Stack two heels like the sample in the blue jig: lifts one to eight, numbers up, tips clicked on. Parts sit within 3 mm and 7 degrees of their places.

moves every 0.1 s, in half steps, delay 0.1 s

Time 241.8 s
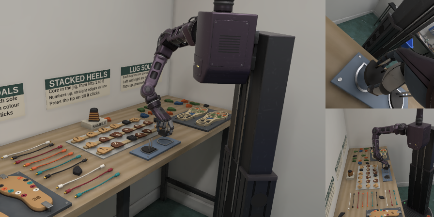C518 R509635589500600501581500441051t513508605i520572606m505572605r491535547l482535543e512535625

R501536494513498490500
R500532496512500493500
R501524497
R501514497503500498500
R501506497
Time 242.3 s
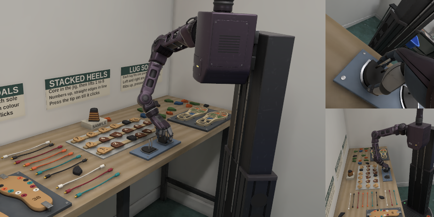C518 R509643589507599510581500441051t513508605i520572606m505572605r491535547l482535543e505542620

R500502496
R500500496498500501500
R500500496
R500500496498500504500
R501500497496500505500
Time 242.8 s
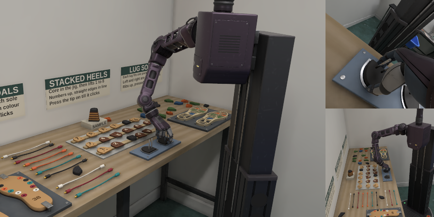C518 R509644589506599509581500441051t513508605i520572606m505572605r491535547l482535543e504542619

hold
R501500497498500501500
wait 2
Rt500510500i500495500m499495500r500501500
Rt500503500i500498500m500498500
Rt500499500i500501500m500501500r500499500
Rt500497500i500504500m500504500r500499500
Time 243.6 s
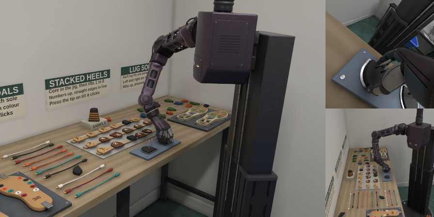C518 R510644589505600507581500441051t513507605i520571606m505571605r491536547l482535543e505542620

Rt500496500i500506500m500506500
Rt500490500i500510500m500512500r500500503l500499503
Ri500507500m500508500r500499503
Rt500494500r500499506l501498505
Rl500499503
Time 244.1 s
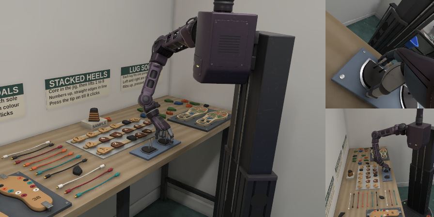C518 R509644588505600507581500441071t513498605i520582606m505582605r492534549l482534545e505542620

Rl500500503
R501498497r500500502l500500501
R501486497498500501500r500500502l500500501
R500470500495500503500l500500501
R500448500493500504500
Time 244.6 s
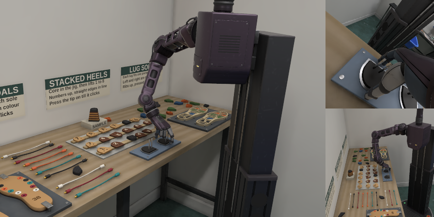C518 R510643588505600506581500441073t513496605i520582606m505583605r492534554l482533549e506541620

R502432499493500504500
R502440499494500506500l501500501
R502460499493500504500
R501480497497500502500
hold
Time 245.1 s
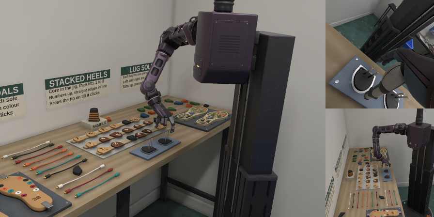C518 R509630588500600500581500441073t513496605i520582606m505583605r492534555l482533550e515532627

hold
hold
R495500496500508500500t500501500m500499500
R489500493501518502500t500506501i499498500m500496500r500500499l500500499
R477500486502534503500t500501500i499500500m500499500r500500501l500499500
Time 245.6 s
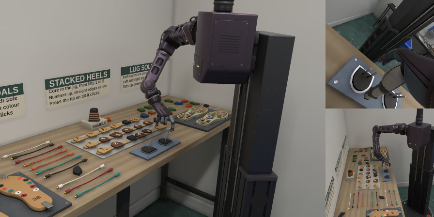C518 R509629588500600500580500440073t513496605i520582606m505582605r492534555l482533550e515532627

R466498479504548507500t500505500i500498500m500497500r500500499l500500499
R453498473509566511500t500499500i501500500m500499500r500500501l500500501
R446500470513576513500t500504500i500497500m500496500r500500499l500500499
R449500470516574514500t500499500i500501500m500499500r500500501l500500501e496492500
R454500472516566511500t500505500i500498500m500497500r500500499l500500499e489496497
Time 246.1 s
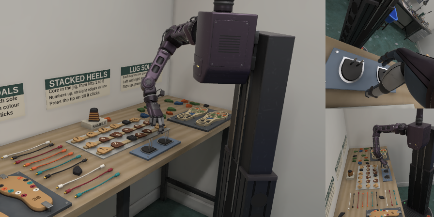C518 R499629583494600508541510410067t513500605i520580606m505579605r492534555l482533550e517531628

R454500472514562508500t500498499i500500499m500502500r500500501l500500501e490508495
R457502472515560505500e492514495
R458504474515560502500i500501500
R453506473515564502500
R442508470514576501500
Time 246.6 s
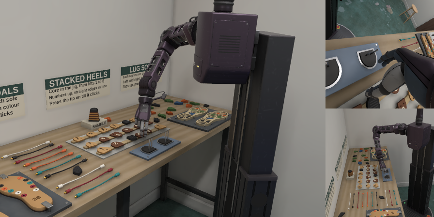C518 R487630577498597526485525404067t513500604i520579605m505579605r492533556l482533550e514533626

R435508467512586500500
R433510468507590500500
R432514469501590502500
R435516470496588505500
R436518471492588510500
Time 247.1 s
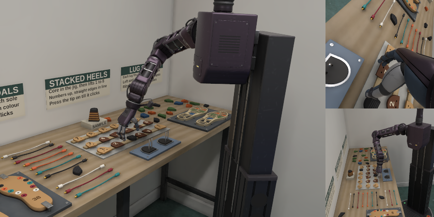C518 R471632569520594526424532443067t513499604i520580606m505579605r492533556l482533550e505544619

R438520472490588518500e484548466
R441520473491588524500e485552460
R443522472493586528500e487560452
R447522471497582530500e488566442
R455520473502570527500e487560437
